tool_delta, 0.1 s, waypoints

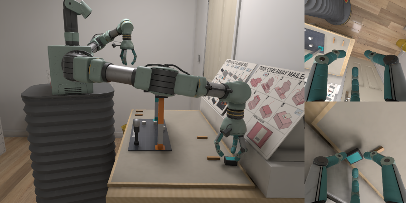R 309 400 751, 0 100 0, -41 0 91, 50, tips 0 -33 147, 28 16 147, -28 17 146. L -168 118 1485, 0 100 0, -76 0 65, 53, tips 0 35 146, 29 -18 146, -29 -17 146. Base. Camera 455, 0 25 97, 100 -1 0

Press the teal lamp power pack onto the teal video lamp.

R500500516500500498499t500500500i500500500m500500500 L500500500500500500501t500498499i500500500m501501499 B500500500
